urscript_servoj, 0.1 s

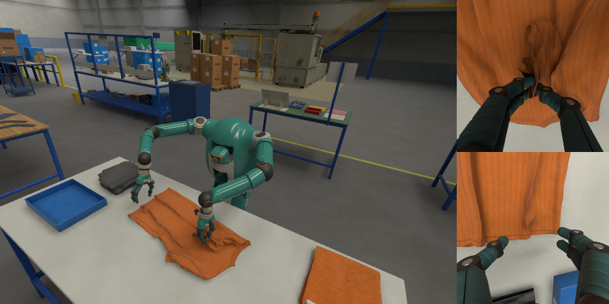R joints 80 61 -69 90 78 -75 47, 567 -246 94, 21 1 -98, 98 1 21, 79, tips 0 -49 145, 12 47 147, -12 47 147. L joints 91 48 -85 67 95 -75 21, 584 212 64, 1 -1 -100, -95 30 -1, 0, tips 0 8 147, 12 -4 147, -12 -6 149. Torso joints 470. Base. Camera 1189 656 909, -78 -44 -45, -52 86 5
servoj([1.4005, 1.0615, -1.2057, 1.5656, 1.3661, -1.3066, 0.8170]) # right
rq_move(95) # right
set_thumb([0.000, -0.049, 0.145]) # right
set_index([0.012, 0.047, 0.147]) # right
set_middle([-0.012, 0.047, 0.147]) # right
servoj([1.5835, 0.8350, -1.4856, 1.1762, 1.6637, -1.3124, 0.3596]) # left
rq_move(255) # left
set_thumb([0.000, 0.008, 0.147]) # left
set_index([0.012, -0.004, 0.147]) # left
set_middle([-0.012, -0.006, 0.149]) # left
set_torso([0.470])
set_base([0.000, 0.000, 0.0000])

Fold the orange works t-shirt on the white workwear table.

rq_move(94) # right
set_index([0.012, 0.048, 0.147]) # right
set_middle([-0.012, 0.048, 0.147]) # right
servoj([1.6079, 0.8539, -1.5071, 1.2019, 1.6871, -1.3136, 0.3677]) # left
rq_move(254) # left
set_thumb([0.000, -0.015, 0.135]) # left
set_index([0.012, 0.011, 0.139]) # left
set_middle([-0.012, 0.015, 0.139]) # left
set_base([0.000, 0.000, 0.0001])
